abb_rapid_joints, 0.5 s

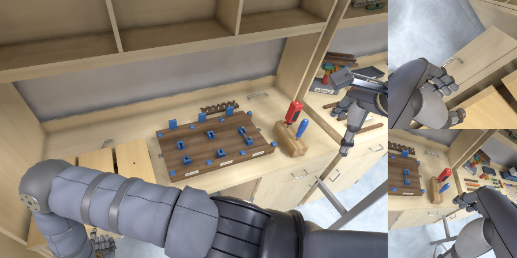R joints 128 12 -82 117 -85 97 -75, 359 40 1275, 0 0 -100, 100 0 0, 96, tips 15 -12 123, 21 106 124, 4 106 125, -13 107 122, -28 104 102. L joints 19 91 -126 99 -58 -56 5, 90 643 813, 77 58 -26, 21 15 97, 30, tips 15 -24 125, 21 -69 126, 4 -69 125, -12 -70 122, -28 -72 109. Torso joints 773. Base. Camera -54 248 1624, 66 21 -72, 30 -95 1
T_ROB_R: MoveAbsJ [128.2,12.4,-82.4,117.0,-85.4,96.6,-75.1], vmax, fine, tool0;
T_ROB_R: g_MoveTo 96.0;
T_ROB_R: Set_thumb [15.0,-12.0,123.1];
T_ROB_R: Set_index [21.1,105.6,124.2];
T_ROB_R: Set_middle [4.0,106.3,125.3];
T_ROB_R: Set_ring [-12.5,106.7,121.6];
T_ROB_R: Set_little [-28.1,104.4,102.2];
T_ROB_L: MoveAbsJ [19.1,91.2,-126.2,98.5,-58.2,-56.2,4.7], vmax, fine, tool0;
T_ROB_L: g_MoveTo 29.7;
T_ROB_L: Set_thumb [15.2,-24.2,124.5];
T_ROB_L: Set_index [20.9,-68.9,125.6];
T_ROB_L: Set_middle [4.2,-69.1,125.1];
T_ROB_L: Set_ring [-12.3,-70.0,121.8];
T_ROB_L: Set_little [-27.6,-72.1,109.1];
Set_torso [772.8];
Set_base [0.0,0.0,0.0];

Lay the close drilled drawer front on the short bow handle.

T_ROB_R: Set_thumb [14.9,-12.0,123.1];
T_ROB_L: MoveAbsJ [20.8,92.7,-123.6,96.4,-58.8,-50.7,5.3], vmax, fine, tool0;
T_ROB_L: g_MoveTo 29.9;
T_ROB_L: Set_thumb [15.0,-24.5,123.9];
T_ROB_L: Set_index [20.9,-68.8,125.6];
T_ROB_L: Set_middle [4.2,-69.0,125.1];
T_ROB_L: Set_ring [-12.3,-69.5,121.8];
T_ROB_L: Set_little [-27.5,-72.0,109.1];
